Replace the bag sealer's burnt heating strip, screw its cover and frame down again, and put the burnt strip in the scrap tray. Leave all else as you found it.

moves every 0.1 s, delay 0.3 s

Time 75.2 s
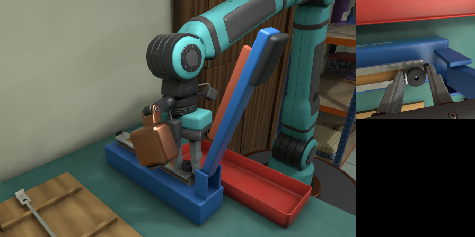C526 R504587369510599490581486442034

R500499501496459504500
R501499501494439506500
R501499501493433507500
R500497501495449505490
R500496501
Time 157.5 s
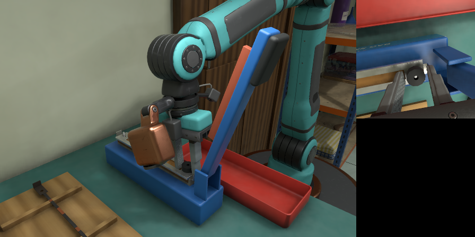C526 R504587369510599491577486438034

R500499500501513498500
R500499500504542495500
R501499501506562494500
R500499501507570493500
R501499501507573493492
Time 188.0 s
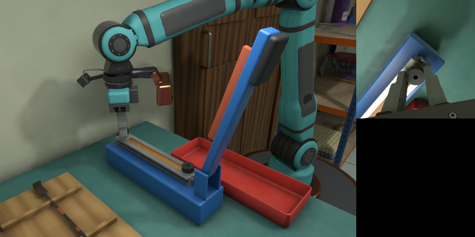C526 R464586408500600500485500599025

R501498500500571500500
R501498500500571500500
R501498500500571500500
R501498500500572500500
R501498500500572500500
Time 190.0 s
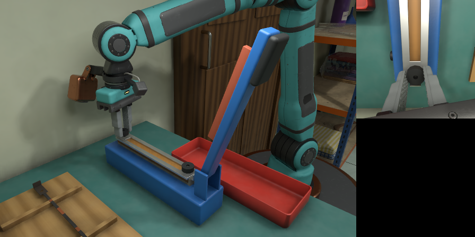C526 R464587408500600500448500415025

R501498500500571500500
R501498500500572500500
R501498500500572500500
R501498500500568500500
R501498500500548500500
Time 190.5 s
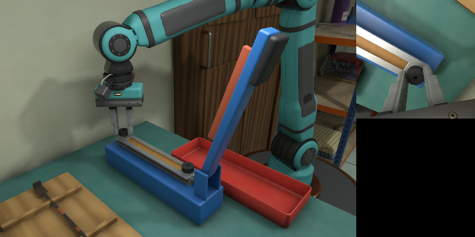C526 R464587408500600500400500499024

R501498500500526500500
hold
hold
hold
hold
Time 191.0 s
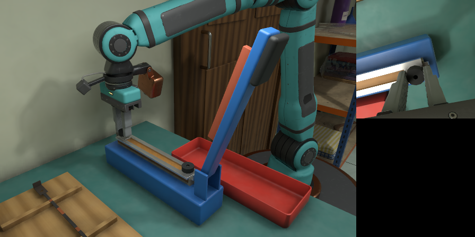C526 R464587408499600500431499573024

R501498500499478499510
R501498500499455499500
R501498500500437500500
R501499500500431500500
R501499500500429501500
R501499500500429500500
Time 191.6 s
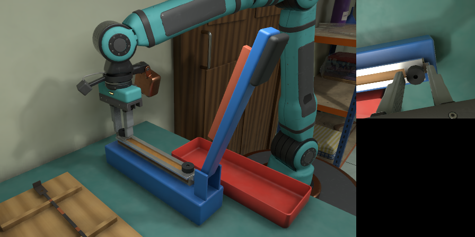C526 R464586408500600500420500559034

R501499500500429500500
R501499500500429500500
R501499500500429501500
R501498500499429501500
R501498500499429501500
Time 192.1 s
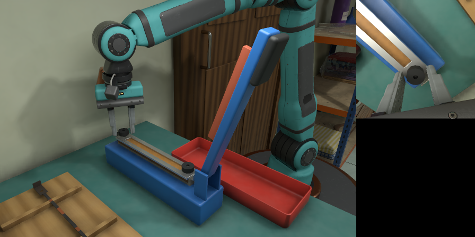C526 R464586408500600500403500474034

R501498501500428500500
R501499501500428500500
R501499500500429500500
R501499500500429500500
R501499500500429500500
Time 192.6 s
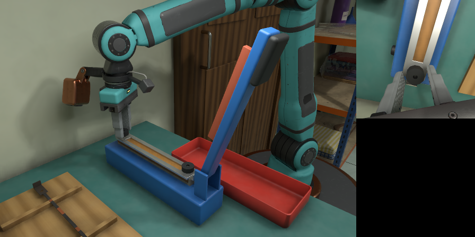C526 R464586408500600500482500402034

R501499500499429500500
R501499500499429500500
R501498501499429500500
R501498501500429500500
R501499500500429500500
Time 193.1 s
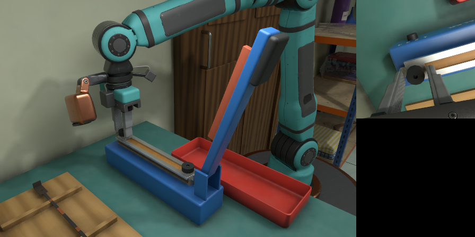C526 R464586408500600500575500433034

R501499500500429500500
R501499500500428500500
R501499500500428500500
R501499500500429500500
R501499500500429500500
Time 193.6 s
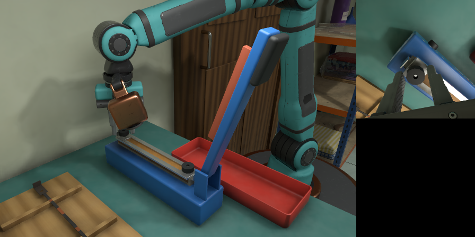C526 R464586408500600500596500529034

R501498500500429500500
R501498500500432500500
R501498500501451500500
R501499500501477500486
R501499500500513500500
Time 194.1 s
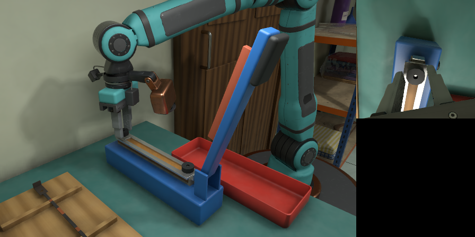C526 R464586408500600499535501594034

R501499500500542500500
R501499500500561500500
R501499500500569500492
R501499500500571500500
R501499500500571500500
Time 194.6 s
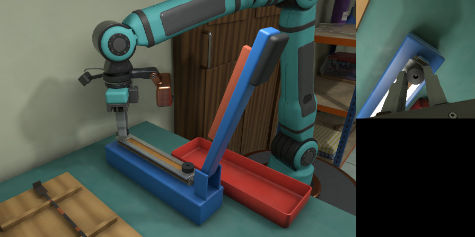C526 R464586408500600500503500600025

R501499500500571500500
R501499500500571500500
R501499500500572500500
R501499500500572500500
R501499500500572500500
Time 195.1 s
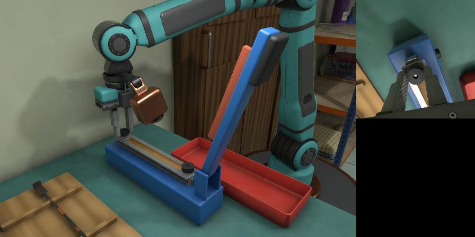C526 R464586408500600500586500552025

R501499500500571500500
R501499500500571500500
R501499500500571500500
R501499500500571500500
R501499500500571500500
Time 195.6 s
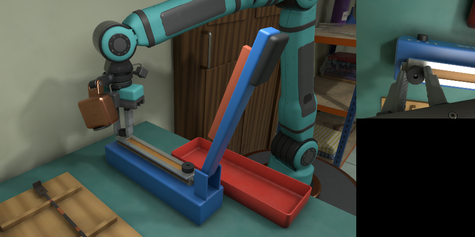C526 R464586408500600500593500463025

R501499500500571500500
R501499500500571500500
R501499500500571500500
R501499500500572500500
R501499500500572500500
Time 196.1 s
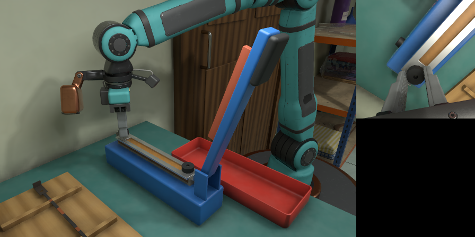C526 R464586408500600500507500400025

R501498500500572500500
R501498500500571500500
R501498500500571500500
R501498500500571500500
R501498500500571500500
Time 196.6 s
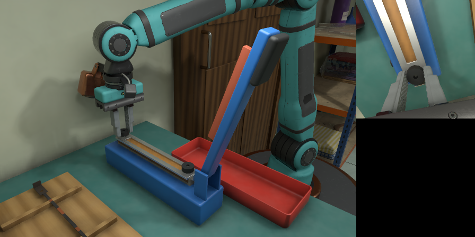C526 R464586408500600500418500442025

R501498500500571500500
R501498500500568500500
R501498500500549500500
hold
hold
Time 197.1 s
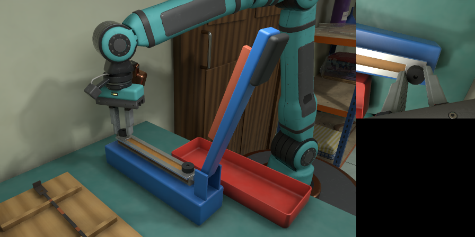C526 R464586408500600500408500539025

hold
hold
hold
hold
R501498500499478500510
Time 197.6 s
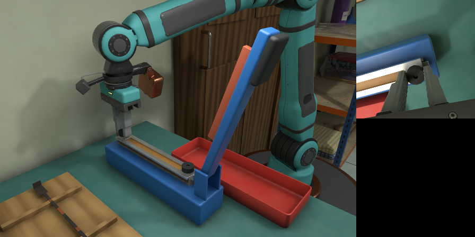C526 R464586408500600500433500574025

R501498500499455500509
R501498500500437500500
R501499500500431500500
R501499500500429500500
R501499500500429500500
R501499500500429501500
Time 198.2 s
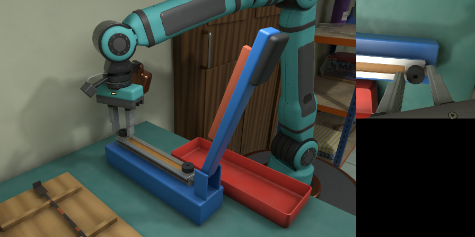C526 R464586408500600500410500543034

R501499500500429501500
R501499500500429501500
R501499501500429500500
R501499501500428500500
R501499501500428500500
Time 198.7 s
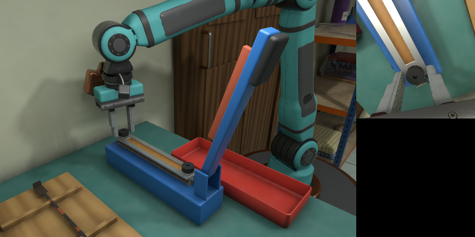C526 R464586408500600500422500438034

R501498500499429500500
R501498500499429500500
R501498500499429500500
R501499500500429500500
R501499500500429500500
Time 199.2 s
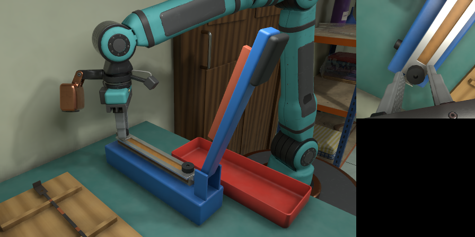C526 R464586408500600500513500401034

R501499500500429500500
R501499500500429500500
R501499500499429500500
R501499500500429500500
R501499501500428500500
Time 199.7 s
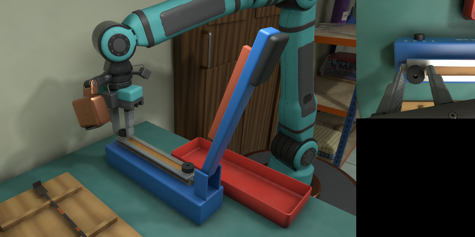C526 R464586408500600500586500450034

R501498501500428500500
R501498500500429500500
R501498500500429500500
R501499500500429500500
R501499500500429500500
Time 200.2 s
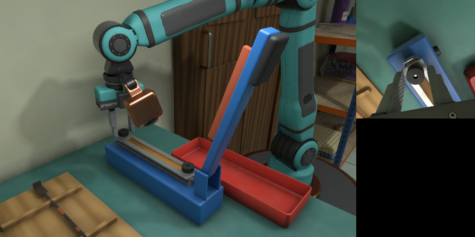C526 R464586408500600500582500557034

R501499500500433500500
R501499500501451500500
R501499500501477500486
R501499500501513500500
R501499500500542500500
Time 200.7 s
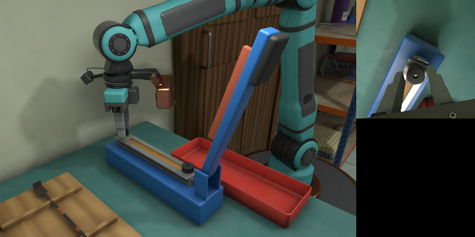C526 R464586408500600499506501600034

R501499500500561500500
R501499500500569500500
R501499500500571500500
R501498500500571500490
R501498500500571500500
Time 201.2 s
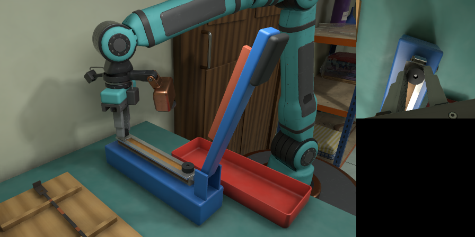C526 R464586408500600500531500595026

R501498500500571500500
R501498500500571500500
R501498500500571500500
R501498500500571500500
R501498500500572500500
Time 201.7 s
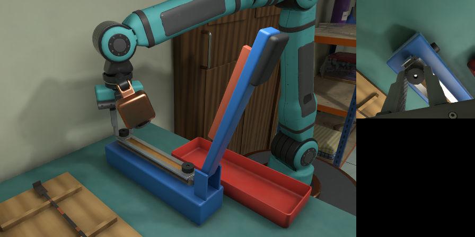C526 R464586408500600500597500523026

R501498500500572500500
R501498500500571500500
R501498500500571500500
R501498500499571500500
R501498500499572500500
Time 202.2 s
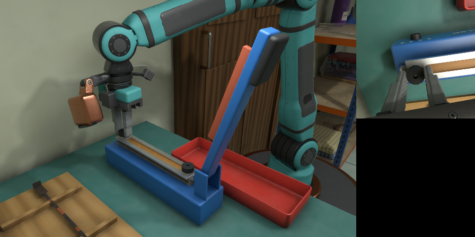C526 R464586408500600500570500429026

R501498500499571500500
R501498500500571500500
R501498500500571500500
R501498500500572500500
R501498500500572500500
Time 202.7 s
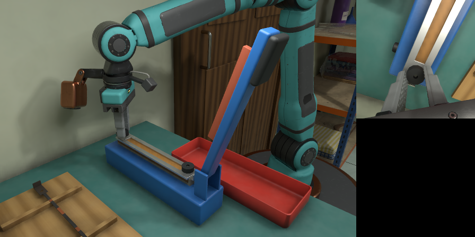C526 R464587408500600500476500403026

R501498500500571500500
R501498500500571500500
R501498500500571500500
R501498500500571500500
R501498500500571500500
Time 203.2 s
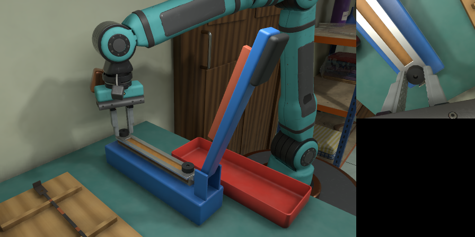C526 R464587408500600500405500470026

R501498500500568500500
R501498500500549500500
R501498500500527500500
hold
hold
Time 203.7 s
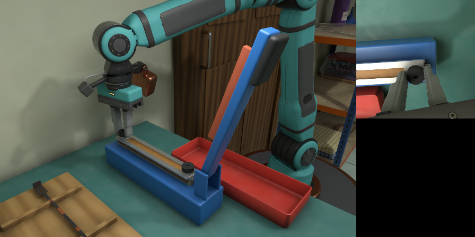C526 R464587408500600500423500564026

hold
hold
R501498500500477500510
R501498500500454500508
R501498500500437500500
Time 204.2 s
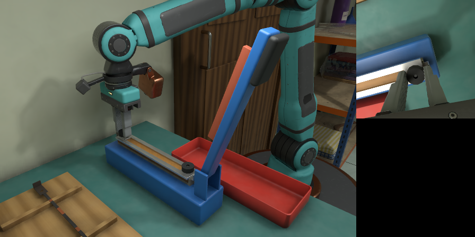C526 R464587408500600500433500574026

R501499500500431500500
R501499500500429501500
R501499500500429501500
R501499500500429501500
R501498501500429501500
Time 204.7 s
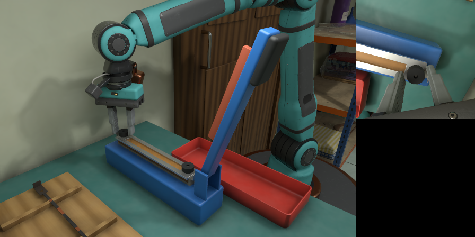C526 R464586408501600500401501514034

R501499501500429500500
R501498501500429500500
R501499500500429500500
R501499500500429500500
R501499500499428500500
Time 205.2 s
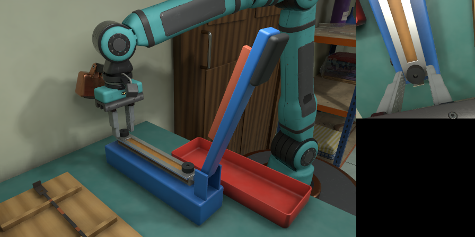C526 R464586408500600500429500430034

R501499500499428500500
R501498500499429500500
R501498500499429501500
R501498500500429501500
R501499500500429500500
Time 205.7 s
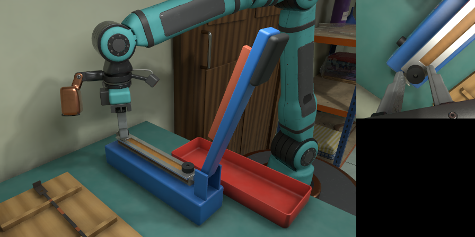C526 R463586408500600500523500403034

R501499500500429500500
R501499500500429500500
R501499501500429500500
R501499501500429500500
R501499500500429500500
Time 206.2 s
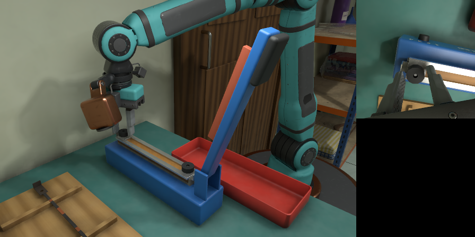C526 R464586408500600500595500468034

R501499500500429500500
R501498500500428500500
R501498500500428500500
R501499500501429500500
R501499500501433500500
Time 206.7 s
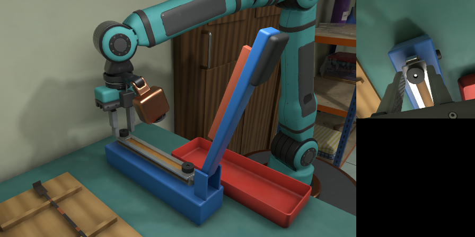C526 R464586408499600500570501572034

R501499500501452500500
R501499500500477500486
R501499500500513500500
R501499500500542500500
R501499500500561500500
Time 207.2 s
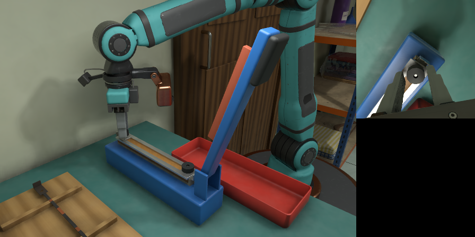C526 R464586408500600500487500599034

R501499500500568500500
R501499500500571500492
R501498500500571500500
R501498500500571500500
R501498500500571500500
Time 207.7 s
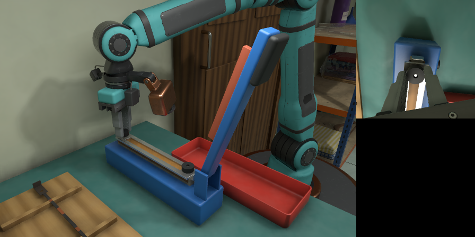C526 R464586408500600500540500591026

R501498500500571500500
R501498500500572500500
R501498500499572500500
R501498500499571500500
R501498500500571500500
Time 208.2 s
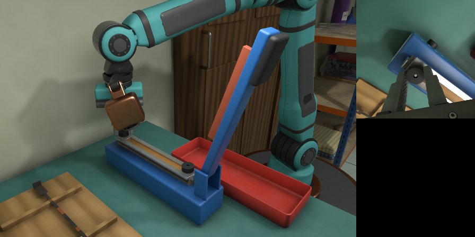C526 R464586408500600500600500503025

R501498500500571500500
R501498500500571500500
R501498500500571500500
R501498500500571500500
R501498500500572500500
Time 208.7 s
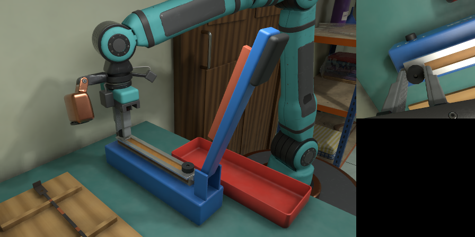C526 R464586408500600500563500422025

R501498500500572500500
R501498500500571500500
R501498500500571500500
R501498500500571500500
R501498500501572500500
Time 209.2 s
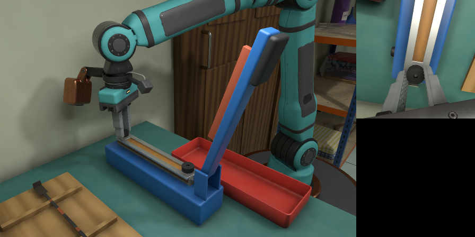C526 R464587408500600500457500410025

R501498500501570500500
R501499500500484500500
R501499500499461500490
R501499500499451500490
hold
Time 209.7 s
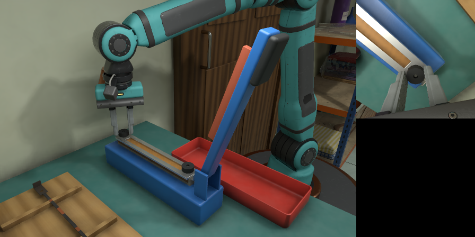C526 R464586408500600500401500486026

hold
R501499500500514500500
R501499500500531500500
R501499500500531500500
R501499500500520500500
